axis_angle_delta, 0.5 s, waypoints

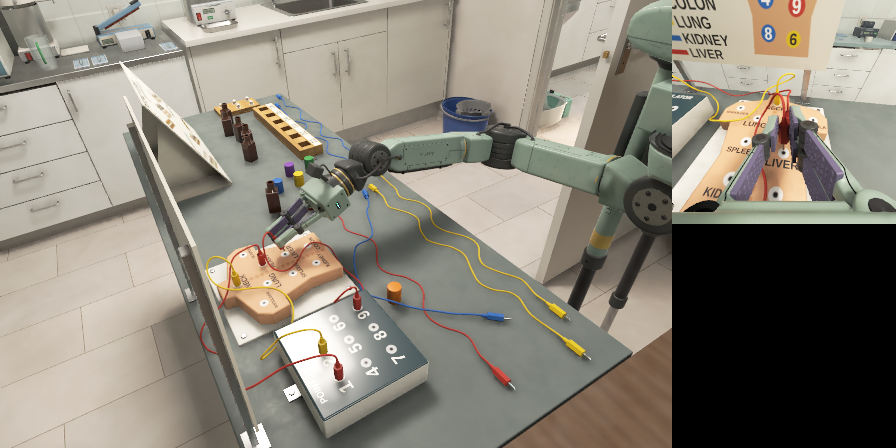R 834 -366 86, 93 12 -35, 13 -99 2, 13. Base. Camera 1032 283 611, -35 -71 -60, -87 49 -7

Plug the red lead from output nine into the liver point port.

position: 0.0 0.0 -0.7; gripper: 1.1
base: 0.0 0.0 0.0
